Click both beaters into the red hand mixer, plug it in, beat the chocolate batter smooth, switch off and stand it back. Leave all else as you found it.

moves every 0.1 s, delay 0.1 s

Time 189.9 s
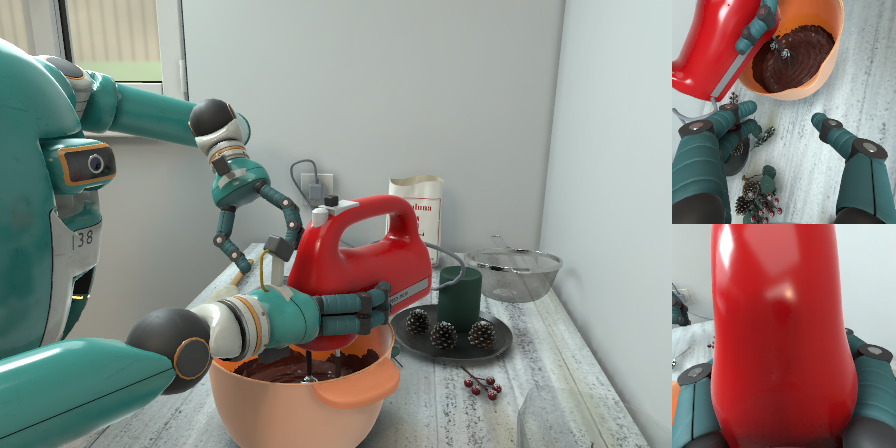C516 R503563395566507574575500433070t500457646i512543647m488545647e411551299 L476562431541573446412546495060t500540646i512462646m488462647e439530536

hold
hold
hold
hold
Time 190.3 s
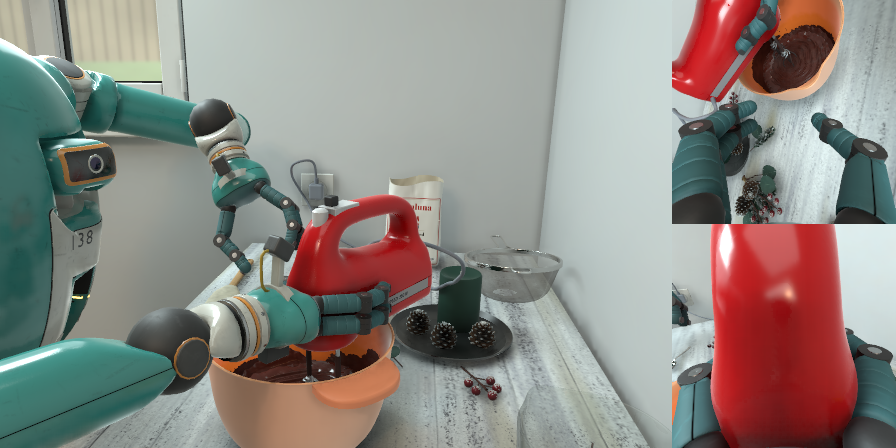C516 R503563395566507574575500433070t500457646i512543647m488545647e411551299 L476562431541573446412546495060t500540646i512462646m488462647e439530536

hold
hold
hold
hold
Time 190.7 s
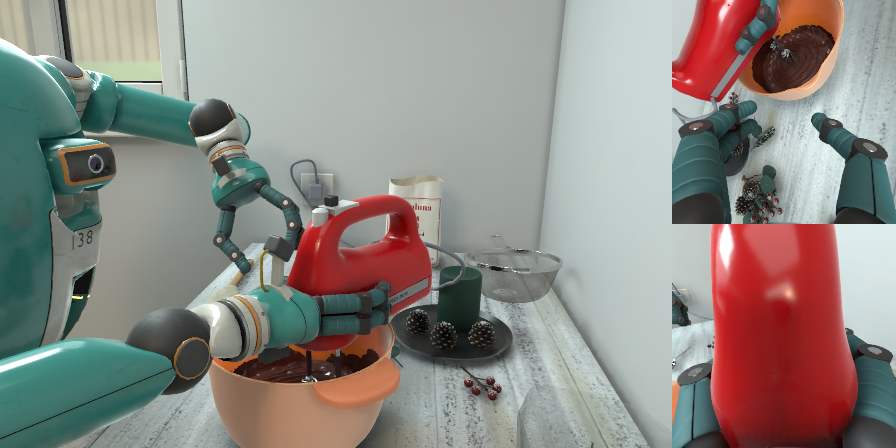C516 R503563395566507574575500433070t500457646i512543647m488545647e411551299 L476562431541573446412546495060t500540646i512462646m488462647e439530536

hold
R501498502500500500500
R508498515
R514498528500500500500
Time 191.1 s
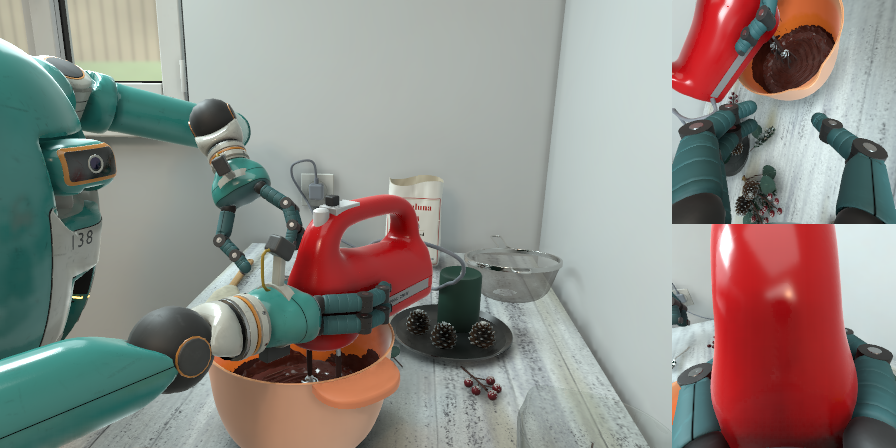C516 R506563399566508574575500433070t500457646i512543647m488545647e413553301 L476562431541573446412546495060t500540646i512462646m488462647e439530536

R511498531
R503498528499500501500
R496498521
R492497516
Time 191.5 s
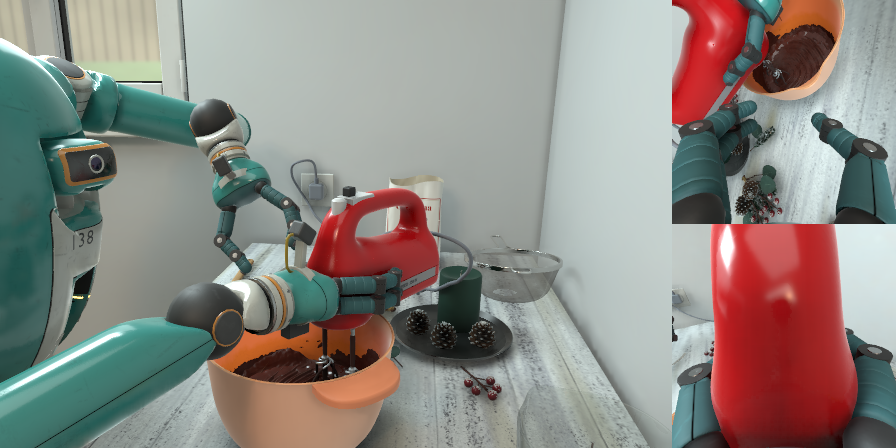C516 R507563410566510574575500433070t500457646i512543647m488545647e417565312 L476562431541573446412546495060t500540646i512462646m488462647e439530536

R489498512
R488498509
R487498506
R486498503501500499500
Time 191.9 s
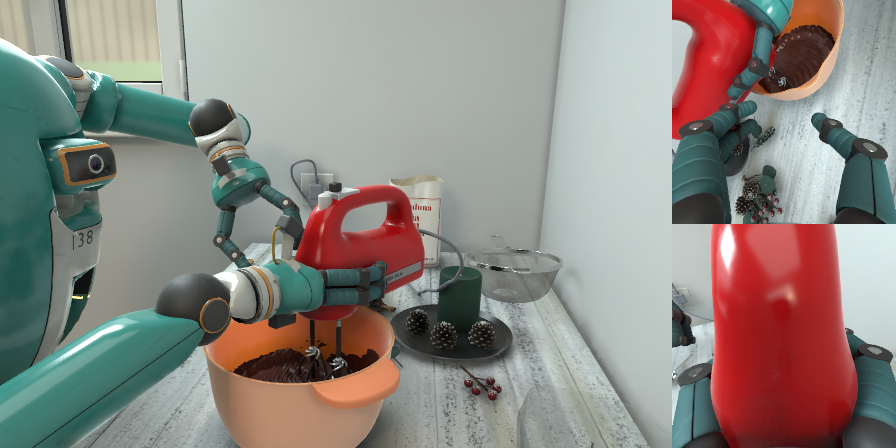C516 R502563413566510574575500433070t500457646i512543647m488545647e413570316 L476562431541573446412546495060t500540646i512462646m488462647e439530536

R486498501
R486498499
R486497498
R486498497
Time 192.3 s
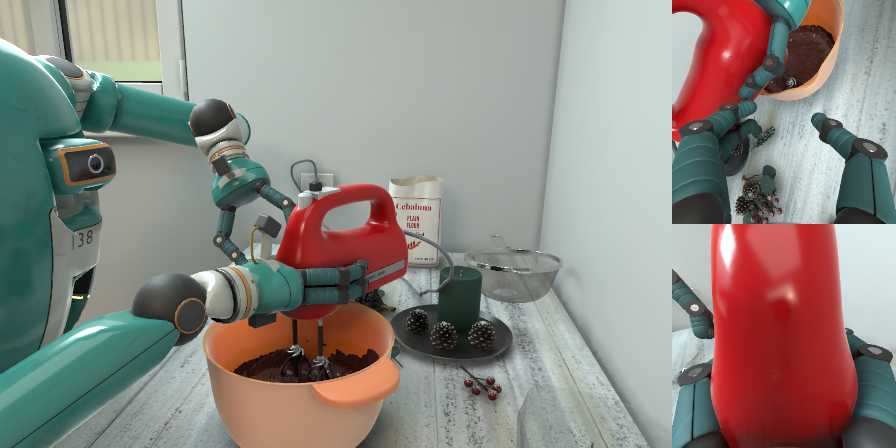C516 R496562413566509574575500433070t500457646i512543647m488545647e408572316 L476562431541573446412546495060t500540646i512462646m488462647e439530536

R487498495501500499500e484503499
R488498493e483502498
R487498492
R488498491
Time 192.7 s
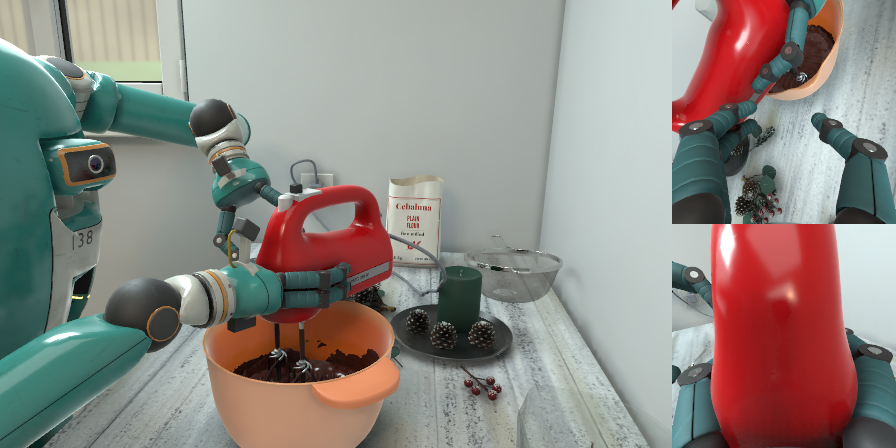C516 R490562409567508574574500433070t500457646i512543647m488545647e401572315 L476562431541573446412546495060t500540646i512462646m488462647e439530536

R489498491501500499500
R490498490
R491498489
R491498488
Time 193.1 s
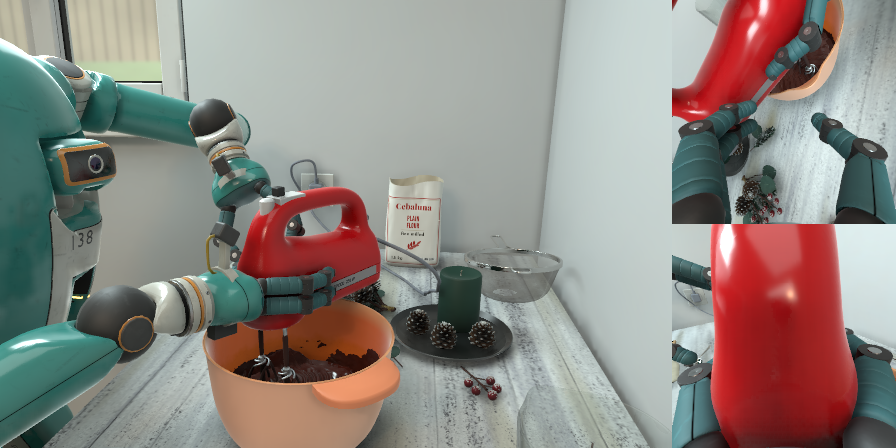C516 R487562405567508574574500433070t500457646i512543647m488545647e395568310 L476562431541573446412546495060t500540646i512462646m488462647e439530536

R493498487501500499500
R494498486
R496498486
R497497486
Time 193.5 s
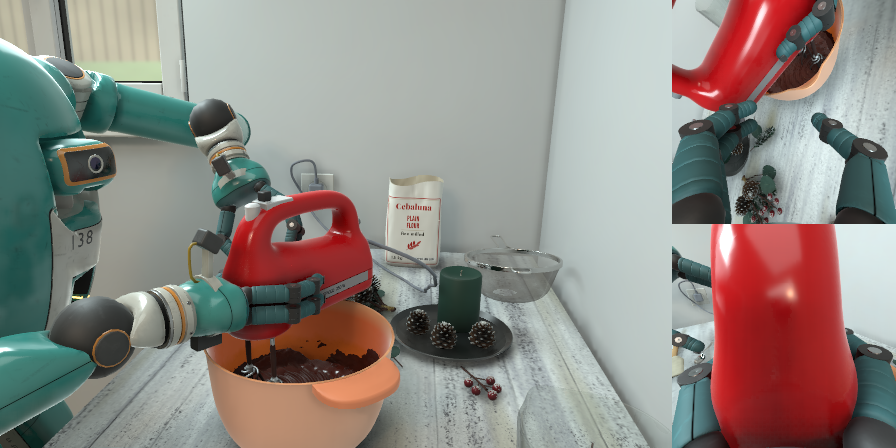C516 R484562399567507574574500433070t500457646i512543647m488545647e392562304 L476562431541573446412546495060t500540646i512462646m488462647e439530536

R499498486501500499500
R501498486
R504498486
R507497487
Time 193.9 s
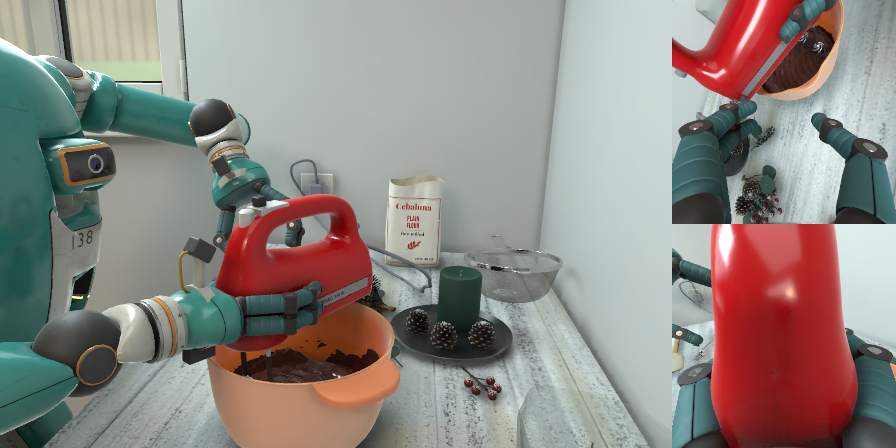C516 R485562393567506574574500433070t500457646i512543647m488545647e392553298 L476562431541573446412546495060t500540646i512462646m488462647e439530536

R511497488
R515498490
R520498495
R526498500500500500500
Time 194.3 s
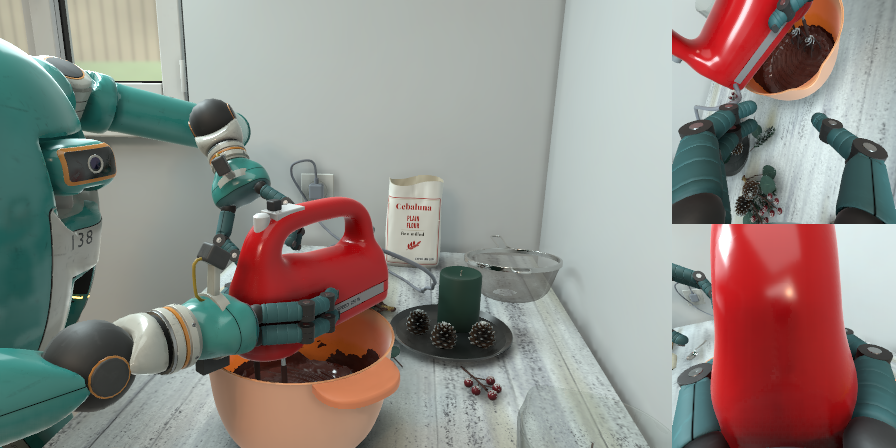C516 R491563389567506574574500433070t500457646i512543647m488545647e399547295 L476562431541573446412546495060t500540646i512462646m488462647e439530536

R531497510
R534498520499500500500
R529498529499500501500
R521497533
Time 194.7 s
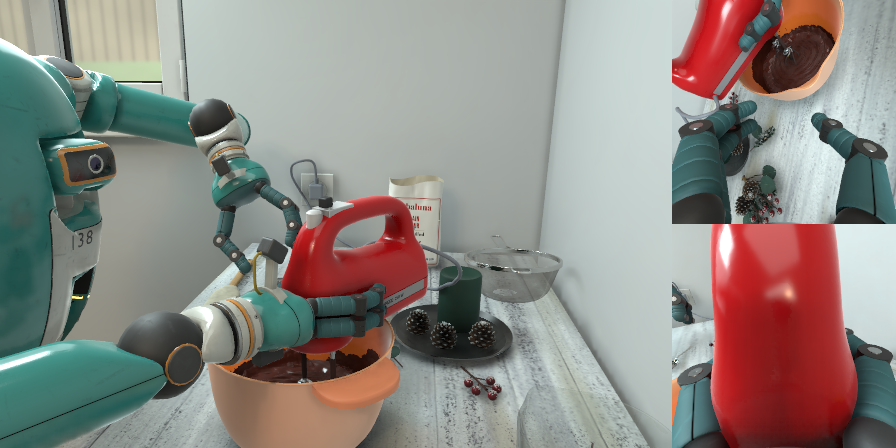C516 R505563397566508575575500434070t500457646i512543647m488545647e413553301 L476562431541573446412546495060t500540646i512462646m488462647e439530536

R510497532499501500500
R502498527
R496498521
R492497516
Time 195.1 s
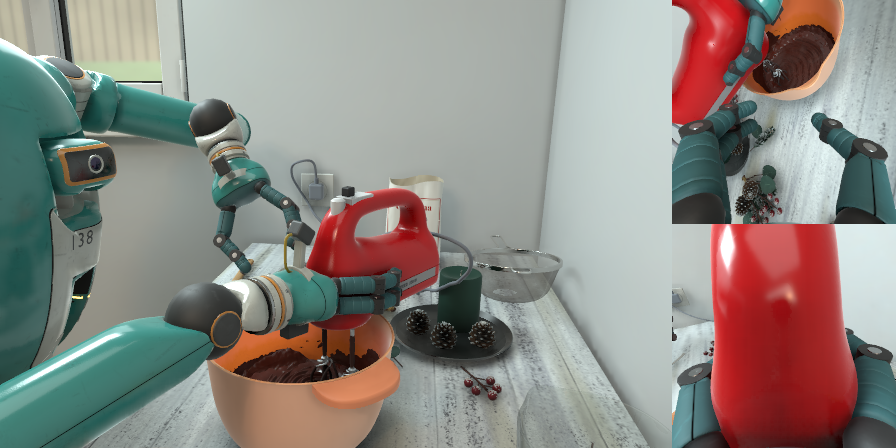C516 R507563409567509574574500433070t500457646i512543647m488545647e416566313 L476562431541573446412546495060t500540646i512462646m488462647e439530536

R489498512
R488499509
R487498507
R486498504
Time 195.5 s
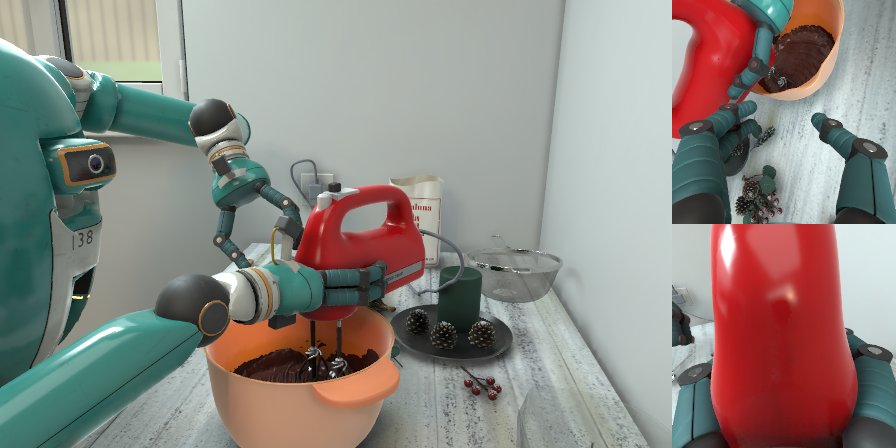C516 R502563413567509574574500433070t500457646i512543647m488545647e412572318 L476562431541573446412546495060t500540646i512462646m488462647e439530536

R486498501
R486497499501500500500e490499496
R486497497e490498494
R486498496e488498494
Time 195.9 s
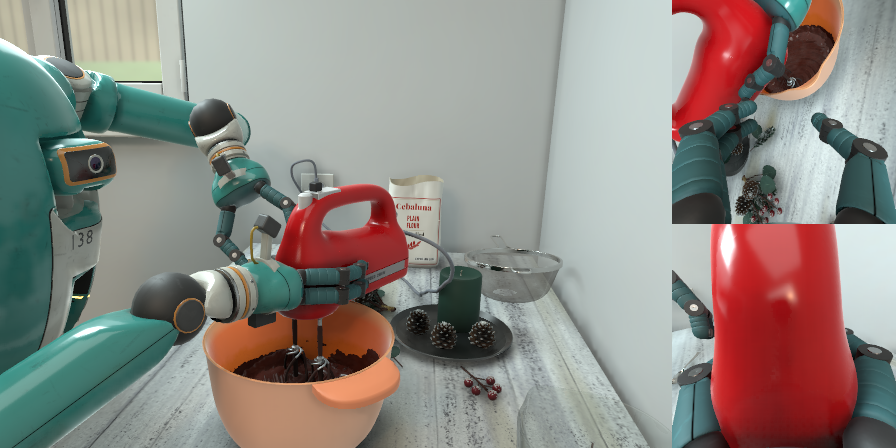C516 R496563413567509574574500433070t500457646i512543647m488545647e407572317 L476562431541573446412546495060t500540646i512462646m488462647e439530536

R487499495e487498494
R487497494501499499500e487497493
R488499493501499499500e487495491
R488499491501500499500e487494490
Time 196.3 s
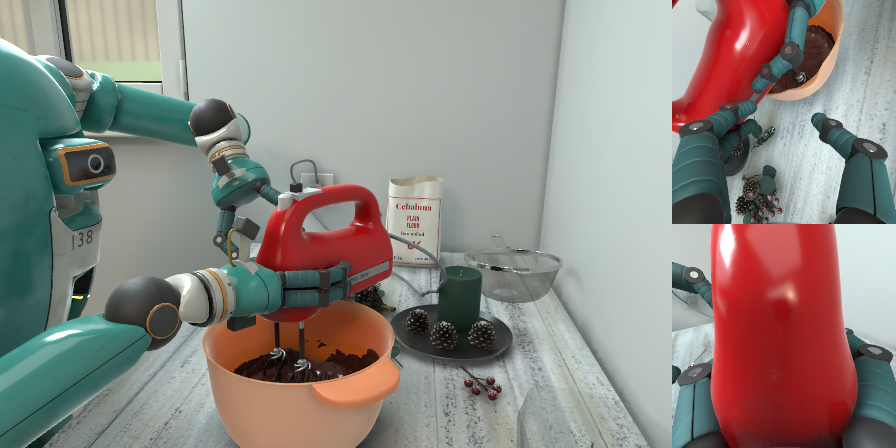C516 R491563410566509574575501433070t500457646i512543647m488545647e401571314 L476562431541573446412546495060t500540646i512462646m488462647e439530536

R489496490
R490499489
R491497489501500499500
R491498488
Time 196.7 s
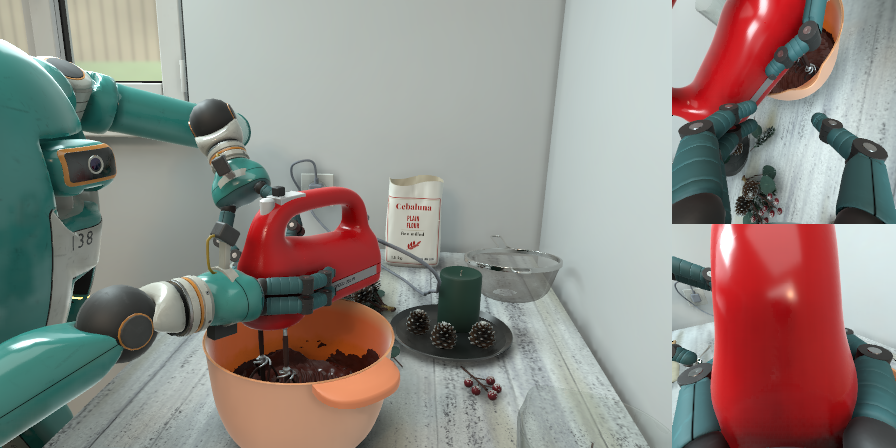C516 R487562405567507574574500433070t500457646i512543647m488545647e396567309 L476562431541573446412547495060t500540646i512462646m488462647e439530536

R493498487
R494498487501500499500
R495498486
R497498486
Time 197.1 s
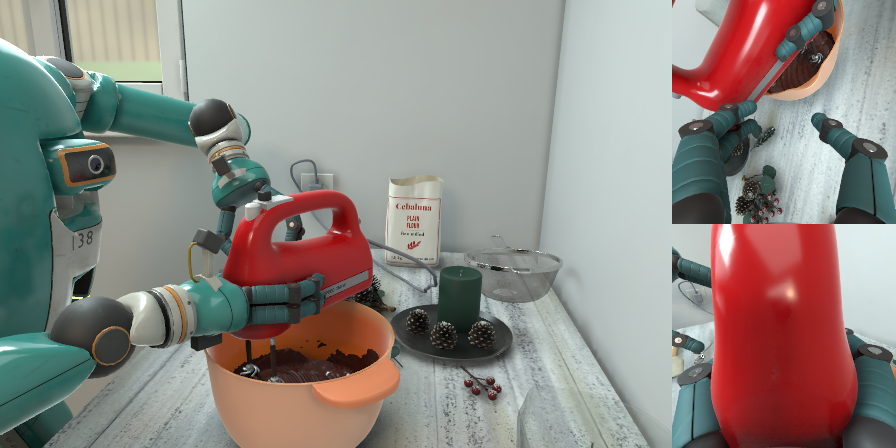C516 R484562399567507574574500433070t500457646i512543647m488545647e392561303 L476562431541573446412546495060t500540646i512462646m488462647e439530536

R499497486
R501497486501500499500
R504498486
R507498486
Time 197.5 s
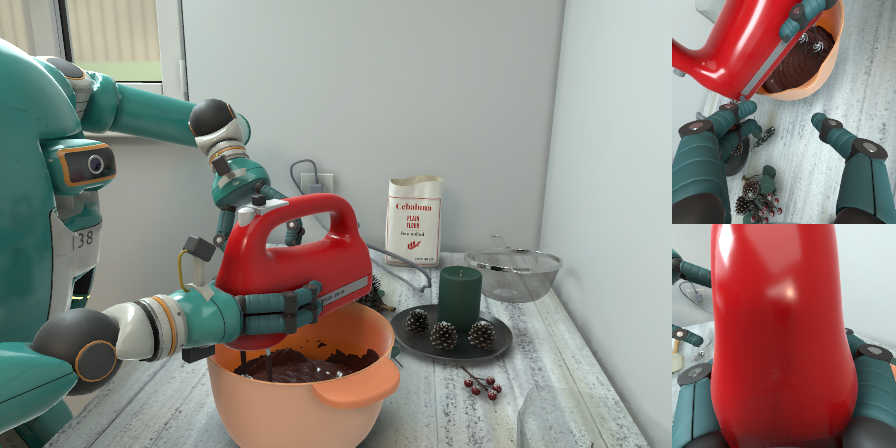C516 R485562393567506574574500433070t500457646i512543647m488545647e392553298 L476562431541573446412546495060t500540646i512462646m488462647e439530536

R511498488
R515498490
R520497495
R526497500500500500500
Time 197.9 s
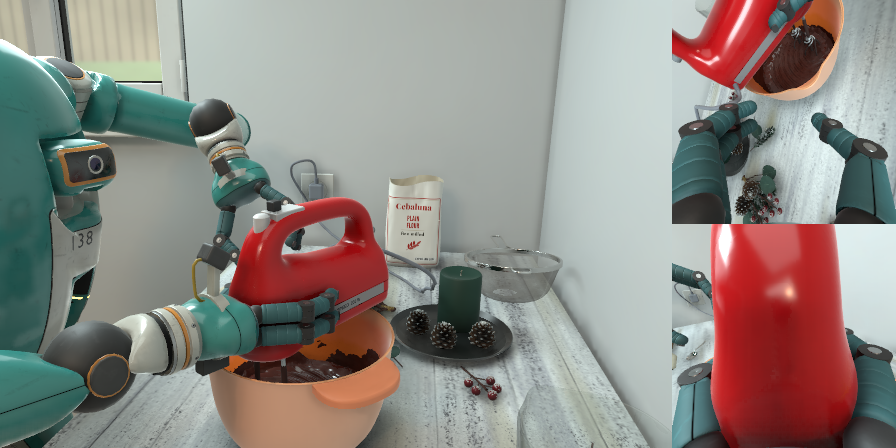C516 R493562389567506574574500433070t500457646i512543647m488545647e398547295 L476562431541573446412546495060t500540646i512462646m488462647e439530536

R532497510499500500500
R532498518
R520498514
R507498505
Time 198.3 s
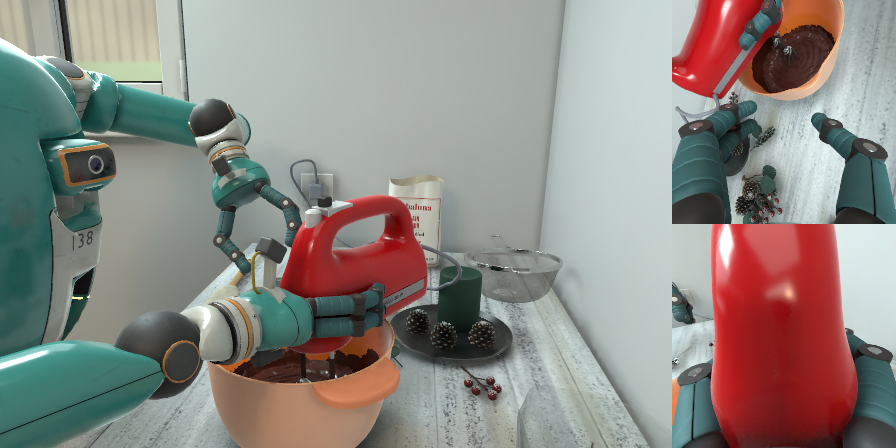C516 R503562394567507574575500433070t500457646i512543647m488545647e411551299 L476562431541573446412546495060t500540646i512462646m488462647e439530536

hold
R499497500500500500500
hold
hold
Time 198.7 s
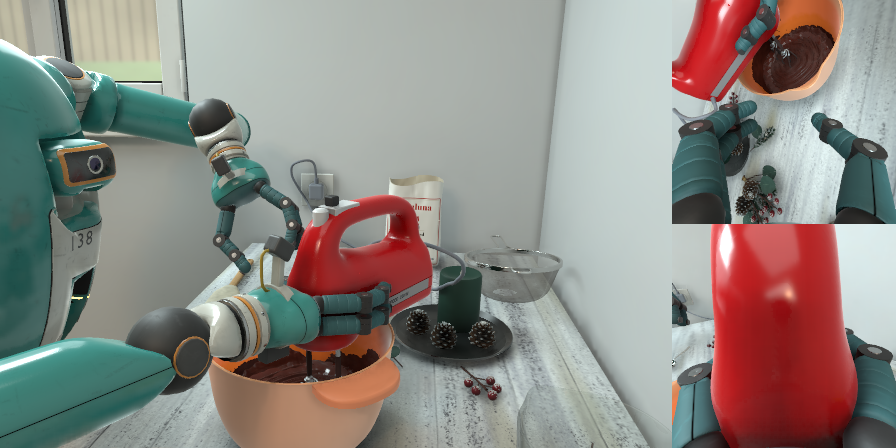C516 R503562394567508574574500433070t500457646i512543647m488545647e411551299 L476562431541573446412546495060t500540646i512462646m488462647e439530536

R499498500
hold
hold
hold
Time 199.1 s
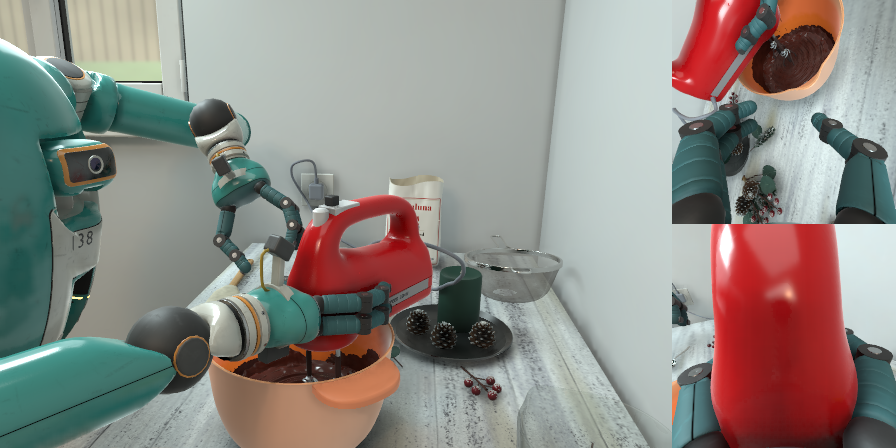C516 R503562394567508574574500433070t500457646i512543647m488545647e411551299 L476562431541573446412546495060t500540646i512462646m488462647e439530536

hold
hold
hold
hold
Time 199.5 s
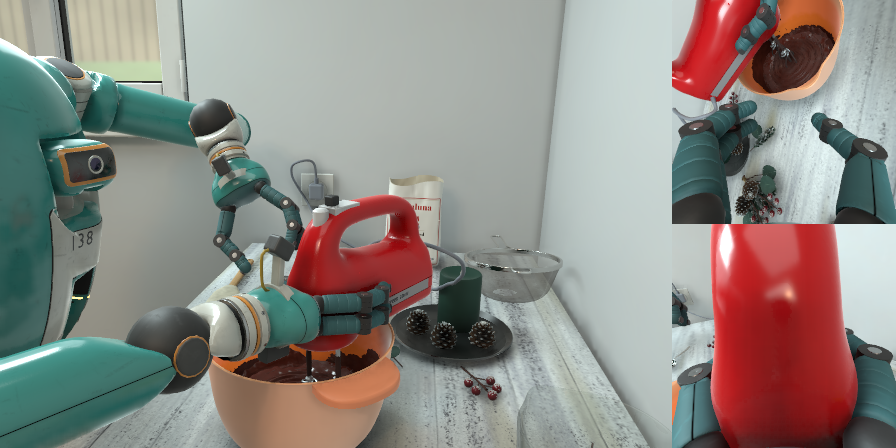C516 R503562394567508574574500433070t500457646i512543647m488545647e411551299 L476562431541573446412546495060t500540646i512462646m488462647e439530536

hold
hold
hold
hold
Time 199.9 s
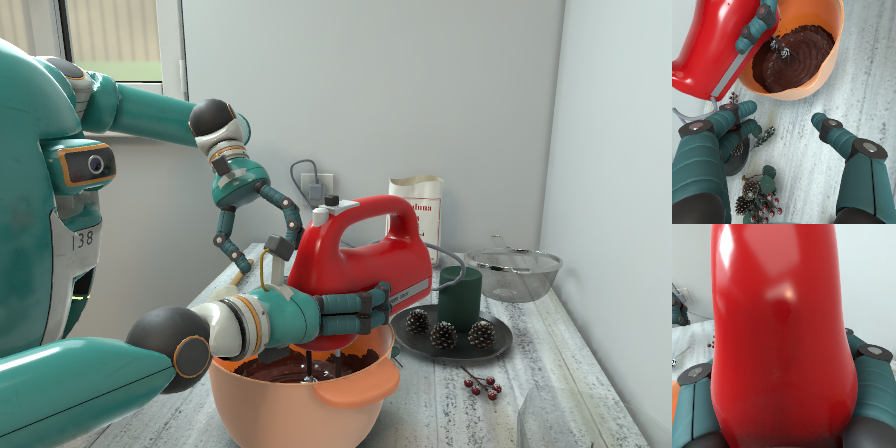C516 R503562394567508574574500433070t500457646i512543647m488545647e411551299 L476562431541573446412546495060t500540646i512462646m488462647e439530536

hold
hold
hold
hold
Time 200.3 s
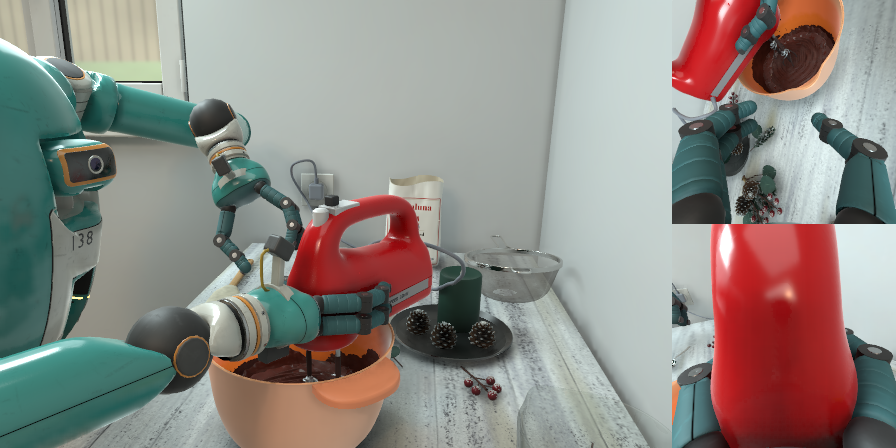C516 R503562394567508574574500433070t500457646i512543647m488545647e411551299 L476562431541573446412546495060t500540646i512462646m488462647e439530536

hold
hold
hold
hold
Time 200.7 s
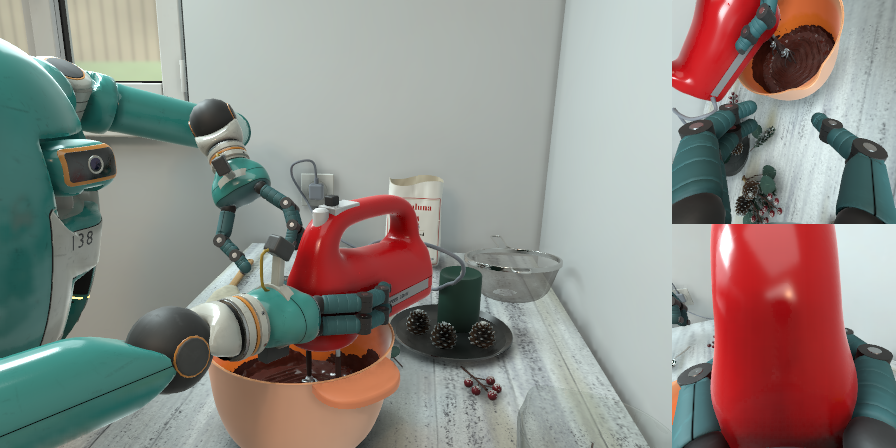C516 R503562394567508574574500433070t500457646i512543647m488545647e411551299 L476562431541573446412546495060t500540646i512462646m488462647e439530536

hold
hold
hold
hold
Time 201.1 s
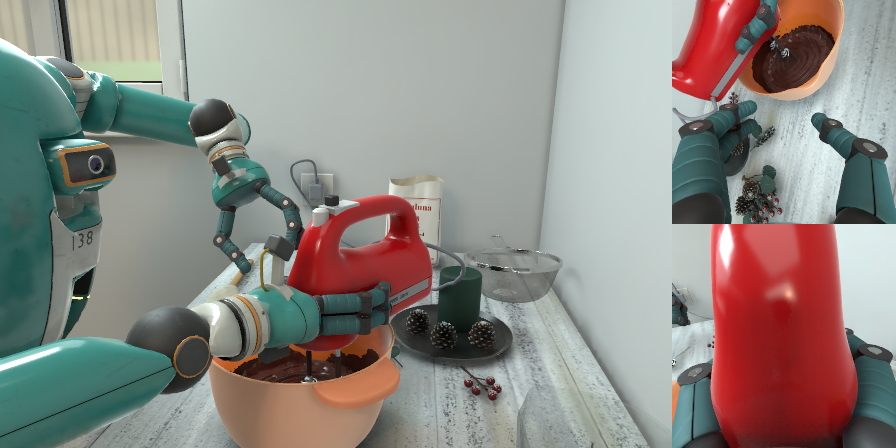C516 R503562394567508574574500433070t500457646i512543647m488545647e411551299 L476562431541573446412546495060t500540646i512462646m488462647e439530536

hold
hold
hold
hold
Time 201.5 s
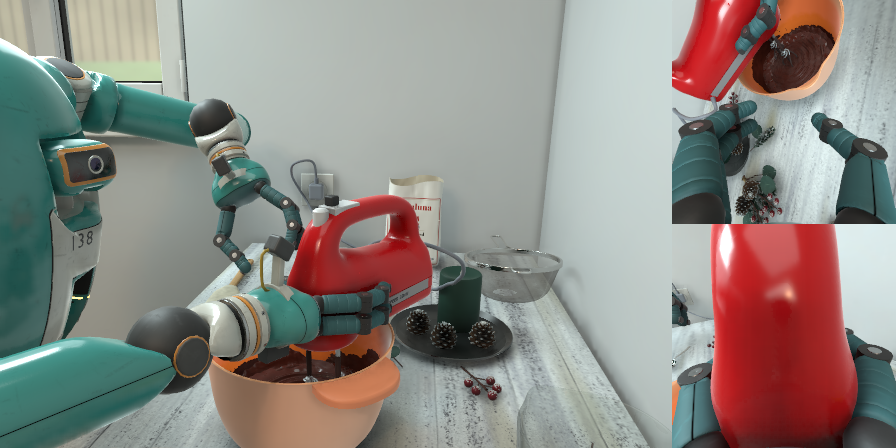C516 R503562394567508574574500433070t500457646i512543647m488545647e411551299 L476562431541573446412546495060t500540646i512462646m488462647e439530536

hold
hold
hold
hold
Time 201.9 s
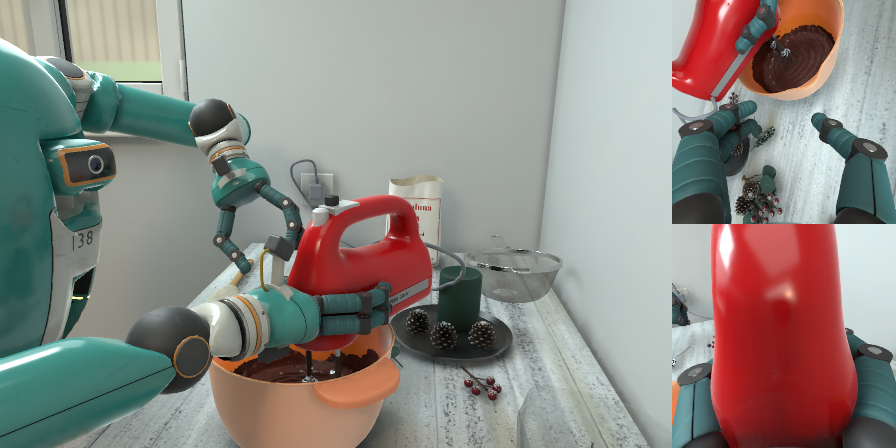C516 R503562394567508574574500433070t500457646i512543647m488545647e411551299 L476562431541573446412546495060t500540646i512462646m488462647e439530536

hold
hold
hold
hold
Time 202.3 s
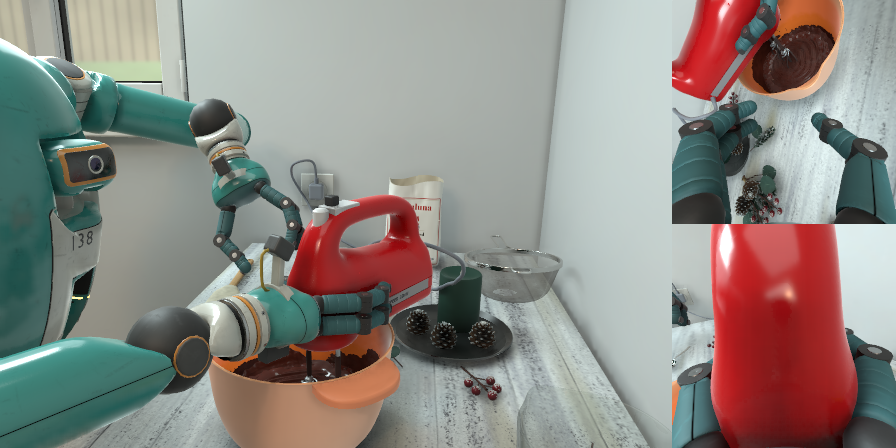C516 R503562394567508574574500433070t500457646i512543647m488545647e411551299 L476562431541573446412546495060t500540646i512462646m488462647e439530536

hold
hold
hold
hold
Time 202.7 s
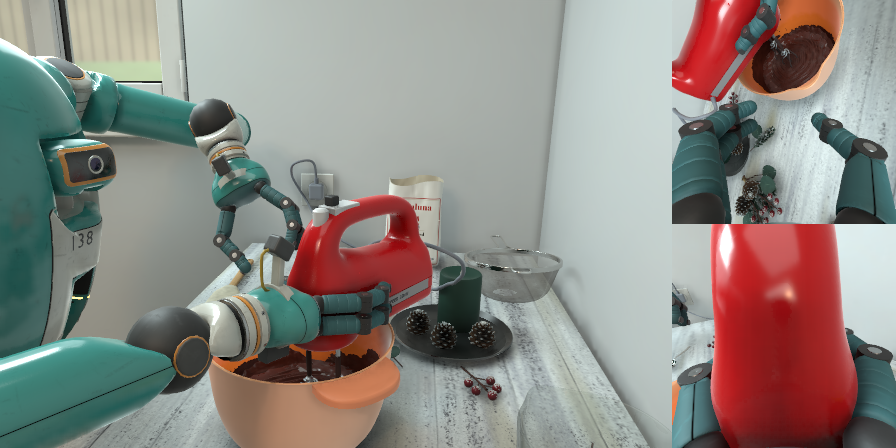C516 R503562394567508574574500433070t500457646i512543647m488545647e411551299 L476562431541573446412546495060t500540646i512462646m488462647e439530536

hold
hold
hold
hold
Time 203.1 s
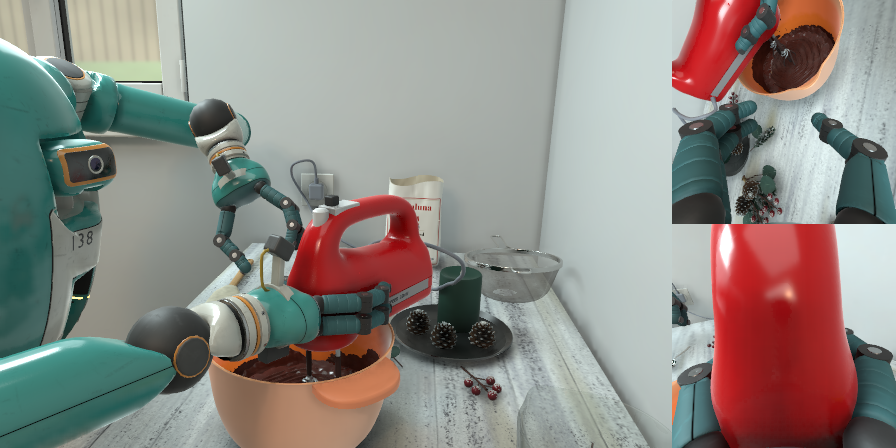C516 R503562394567508574574500433070t500457646i512543647m488545647e411551299 L476562431541573446412546495060t500540646i512462646m488462647e439530536

hold
hold
hold
hold
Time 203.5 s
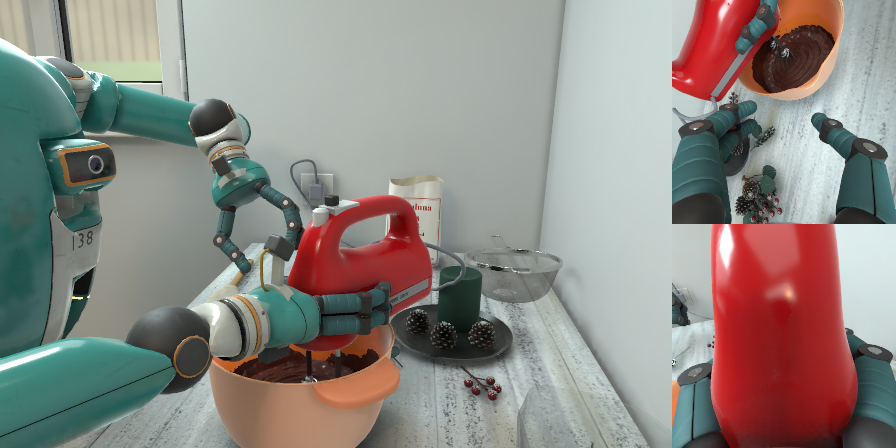C516 R503562394567508574574500433070t500457646i512543647m488545647e411551299 L476562431541573446412546495060t500540646i512462646m488462647e439530536

hold
hold
hold
hold
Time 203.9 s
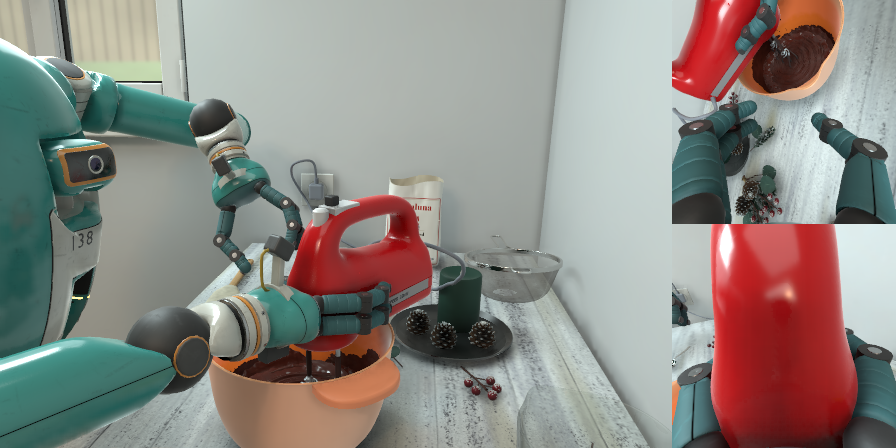C516 R503562394567508574574500433070t500457646i512543647m488545647e411551299 L476562431541573446412546495060t500540646i512462646m488462647e439530536

hold
hold
hold
hold
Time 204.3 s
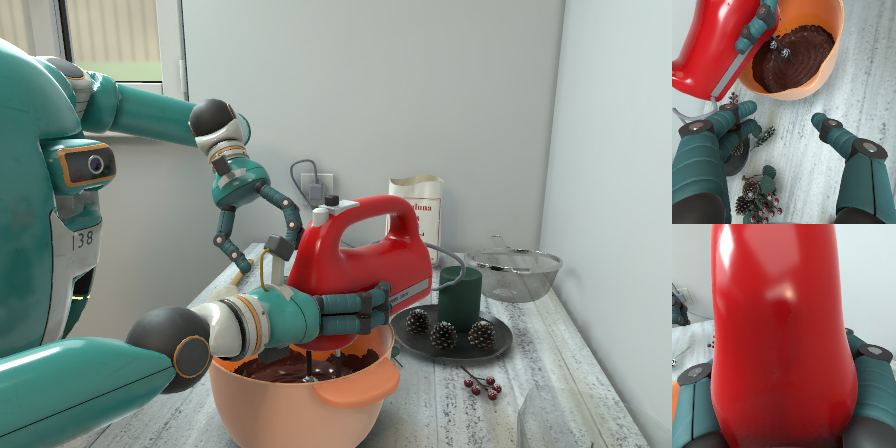C516 R503562394567508574574500433070t500457646i512543647m488545647e411551299 L476562431541573446412546495060t500540646i512462646m488462647e439530536

hold
hold
hold
R508498515
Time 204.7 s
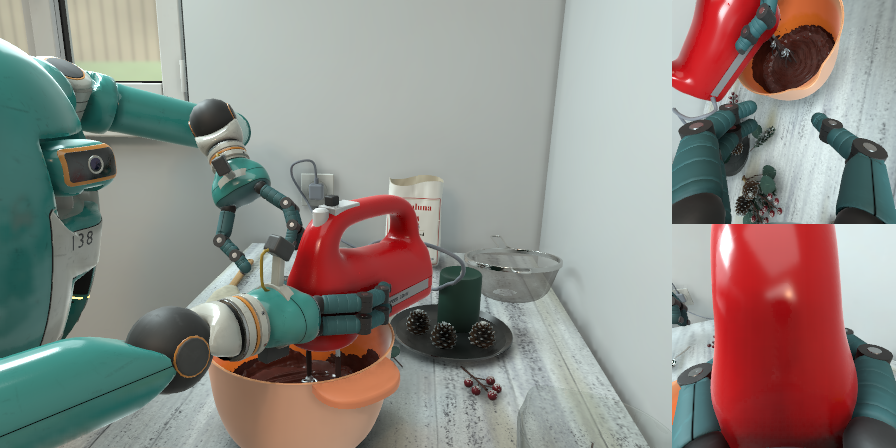C516 R504563395567508574574500433070t500457646i512543647m488545647e411551299 L476562431541573446412546495060t500540646i512462646m488462647e439530536

R515498530500500500500
R512498533
R503498528499500500500
R495498521
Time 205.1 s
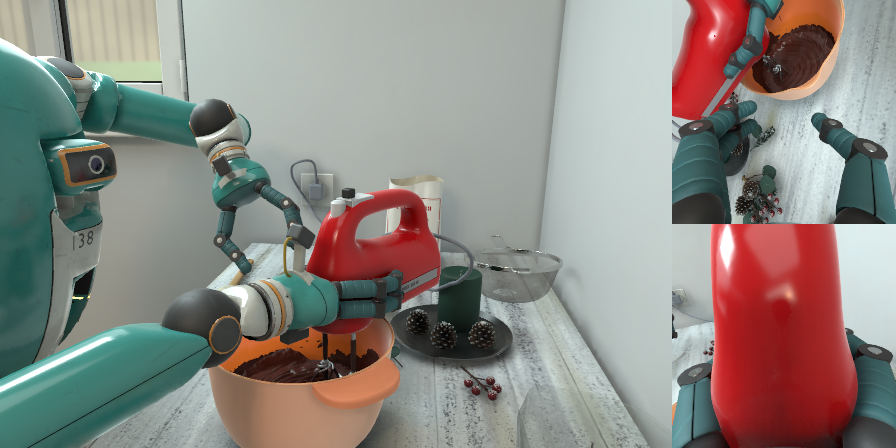C516 R508563408566509574575500433070t500457646i512543647m488545647e417563310 L476562431541573446412546495060t500540646i512462646m488462647e439530536

R491497516
R489498512
R488498509
R487498506501500500500
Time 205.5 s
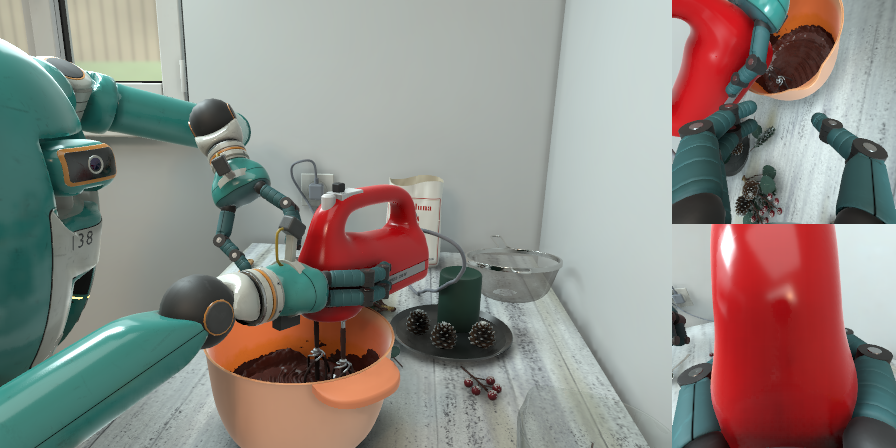C516 R504563413566509574575500433070t500457646i512543647m488545647e414569316 L476562431541573446412546495060t500540646i512462646m488462647e439530536

R487498503
R486498501
R486498500
R486498498
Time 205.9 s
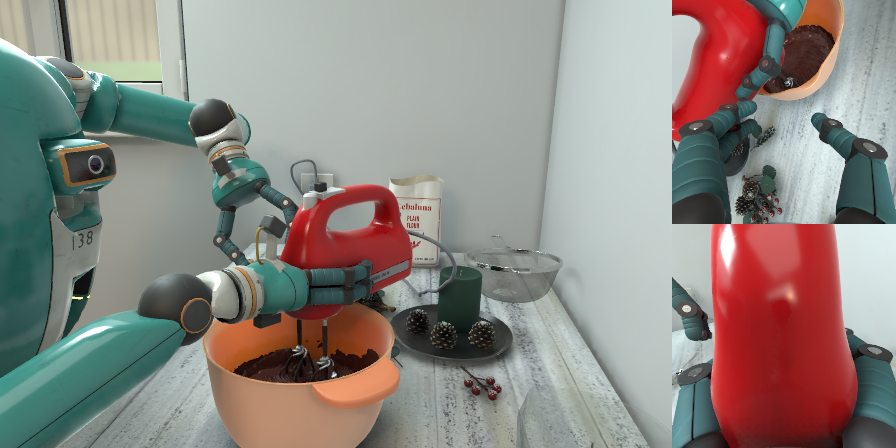C516 R498562413566509574574500433070t500457646i512543647m488545647e409572316 L476562431541573446412546495060t500540646i512462646m488462647e439530536

R486498496e484503500
R487498495501500499500e484502498
R487498494
R487498492
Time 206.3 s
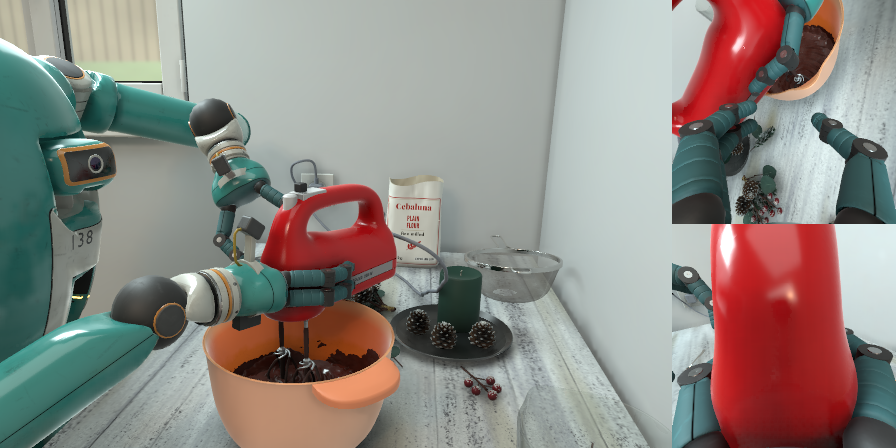C516 R492563411567508574574500433070t500457646i512543647m488545647e402572315 L476562431541573446412546495060t500540646i512462646m488462647e439530536

R488497491501500499500
R489498490
R490499490
R491497489
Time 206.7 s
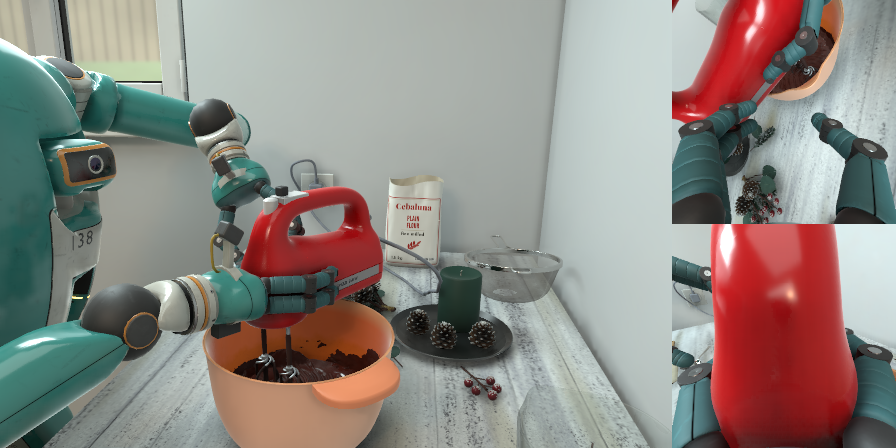C516 R487562406567508574574500433070t500457646i512543647m488545647e397569311 L476562431541573446412546495060t500540646i512462646m488462647e439530536

R492498488501500499500
R493498487
R494498487
R496497486
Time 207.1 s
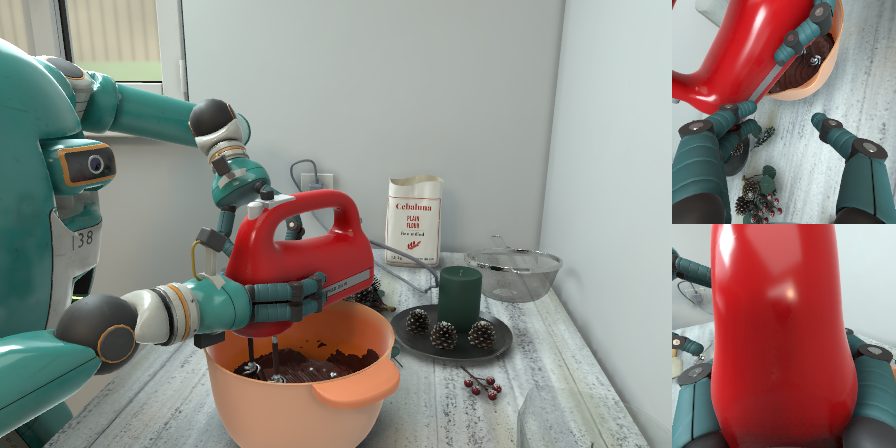C516 R484562400567507574574500433070t500457646i512543647m488545647e393563305 L476562431541573446412546495060t500540646i512462646m488462647e439530536

R497498486501500499500
R499498486
R501498486 L501497499501499501500
R504498486 L505486495505498506500
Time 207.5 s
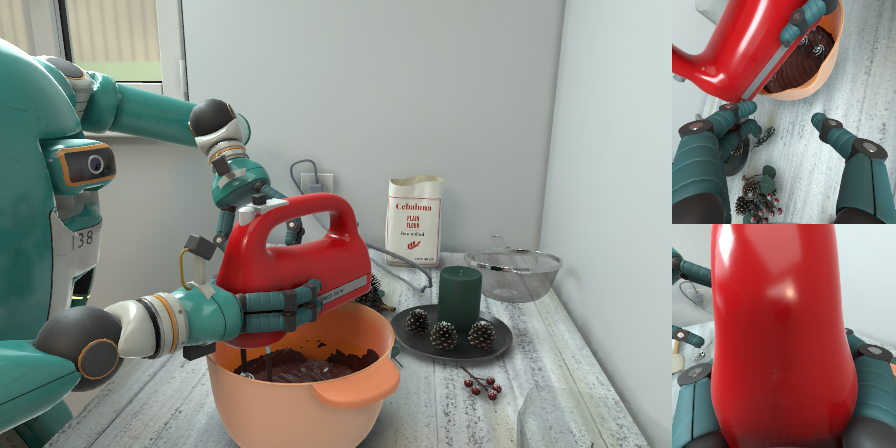C516 R484562395567506574574500433070t500457646i512543647m488545647e392555299 L476561431541573446411546495060t500540646i512462646m488462647e439530535

R507498486 L508473491509497511500
R511497487 L509466490511497513500
R515498490 L509466491510497512500
R520497495 L509468494507497510500
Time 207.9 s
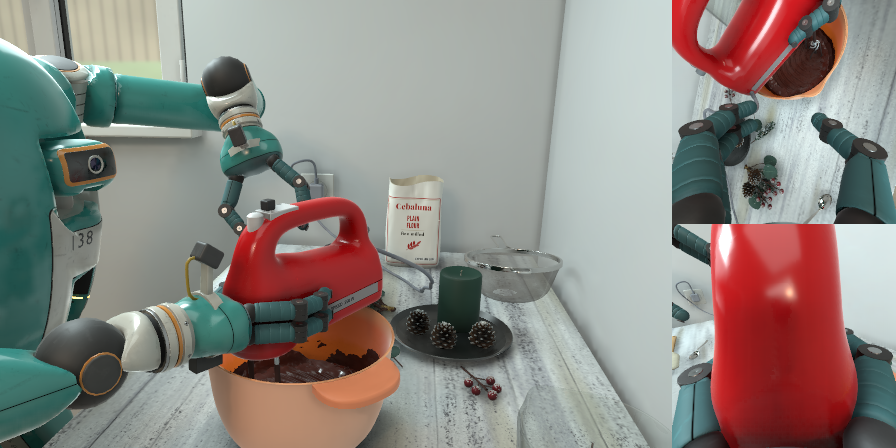C516 R490562389567506574574500433070t500457646i512543647m488545647e396548295 L480547427528587460404529496060t500540646i512462646m488462647e450515523

R525497501 L509470496505497509500
R531497511500500500500 L510471495503497507500
R532498518499500500500 L510472494502497505500
R517497518499500500500 L510475493500497503500
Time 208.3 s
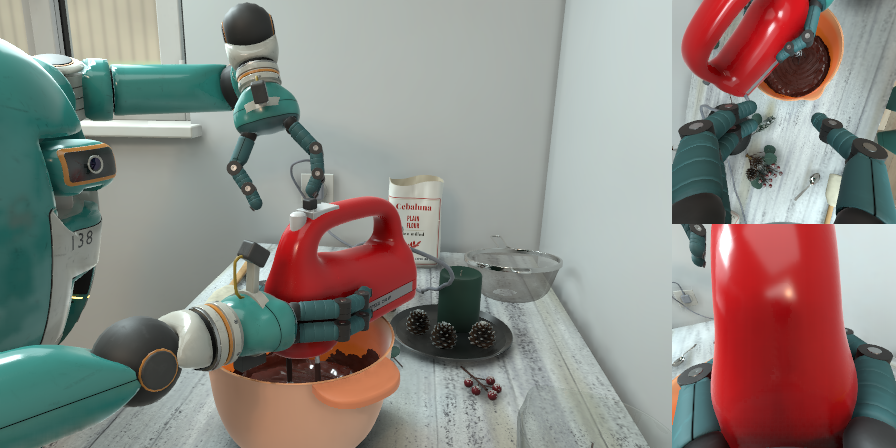C516 R503562394567507574574500433070t500457646i512543647m488546647e409550298 L484535425521591465402519492060t500540646i512462646m488462647e454505515

R498497514499500501500 L510476492497497502500
R488497512 L509478489495497500500
R488497511499501500500 L509480485494498498500
R489497511 L511482480492498497500
